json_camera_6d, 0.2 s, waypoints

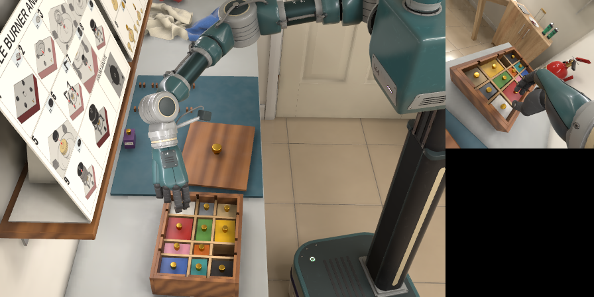R -102 121 1221, 0 76 65, 26 62 -74, 20, tips 15 30 125, 24 64 125, 6 65 125, -10 40 64, -22 38 59. Base. Camera 1043, 0 -72 -70
{"arm": {"position": [-0.102, 0.121, 1.221], "rotation": [0.967, -0.167, 0.194, 0.257, 0.623, -0.739], "gripper": 0.020, "thumb": [0.015, 0.030, 0.125], "index": [0.024, 0.064, 0.125], "middle": [0.006, 0.065, 0.125], "ring": [-0.010, 0.040, 0.064], "little": [-0.022, 0.038, 0.059]}, "base": [0.000, 0.000, 0.000]}

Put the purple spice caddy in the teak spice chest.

{"arm": {"position": [-0.128, 0.088, 1.256], "rotation": [0.996, -0.058, 0.074, 0.094, 0.628, -0.772], "gripper": 0.020, "thumb": [0.015, 0.029, 0.125], "index": [0.024, 0.064, 0.125], "middle": [0.006, 0.065, 0.125], "ring": [-0.010, 0.040, 0.065], "little": [-0.021, 0.039, 0.059]}, "base": [0.000, 0.000, 0.000]}
